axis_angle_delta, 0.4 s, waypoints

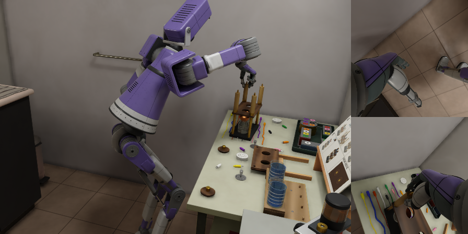R 571 30 1010, 1 1 -100, 99 -13 0, 17, tips 13 31 124, 23 62 125, 5 62 125, -10 40 60. L 17 365 485, -53 -60 -59, -30 -52 80, 96, tips 15 12 123, 21 -106 124, 4 -106 125, -13 -107 122. Base. Camera -553 -1482 1512, 38 85 -37, 92 -39 5

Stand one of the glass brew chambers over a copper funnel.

right position: 0.1 0.0 0.1; rotation: 0.00 0.01 -1.00 34.9; gripper: 0.0; thumb: 0.6 2.8 -1.1; index: -0.2 -1.2 -0.5; middle: 0.0 -1.4 -0.7; ring: 0.0 0.2 -0.3
left position: 0.0 0.0 0.0
